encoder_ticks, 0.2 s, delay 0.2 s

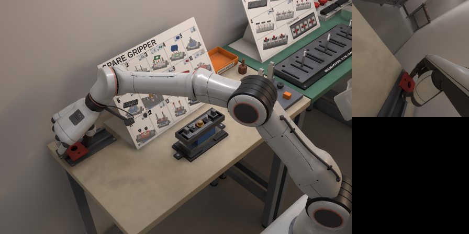R joints -24 36 68 23 54 -110, 736 399 28, 41 1 -91, -3 100 0, 31, tips 21 30 177, 21 104 178, 9 61 96, -14 57 86, -30 57 77. Torso joints 345. Base. Camera -169 690 942, 58 -46 -67, -65 -76 -4
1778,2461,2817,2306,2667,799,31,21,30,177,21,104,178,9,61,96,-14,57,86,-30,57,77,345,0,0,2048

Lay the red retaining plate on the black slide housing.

1778,2460,2809,2299,2675,804,16,22,44,175,23,91,176,9,61,91,-15,59,81,-30,58,73,345,0,0,2048
